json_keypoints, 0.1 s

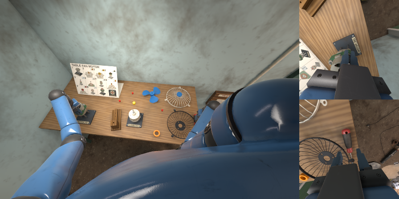R 267 -511 889, 4 -2 -100, -52 -86 -1, 46. L 611 345 960, 0 -1 -100, -48 88 -1, 8. Base. Camera 95 -25 1697, 50 -19 -84, -35 -94 0
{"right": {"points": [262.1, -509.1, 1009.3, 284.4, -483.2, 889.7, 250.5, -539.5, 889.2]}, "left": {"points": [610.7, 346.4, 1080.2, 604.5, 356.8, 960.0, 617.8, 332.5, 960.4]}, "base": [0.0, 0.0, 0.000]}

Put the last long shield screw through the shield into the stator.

{"right": {"points": [262.2, -508.7, 1009.2, 284.5, -482.8, 889.6, 250.6, -539.1, 889.2]}, "left": {"points": [611.1, 347.2, 1079.8, 601.5, 364.2, 959.5, 622.0, 326.8, 960.1]}, "base": [0.1, 0.1, 0.000]}
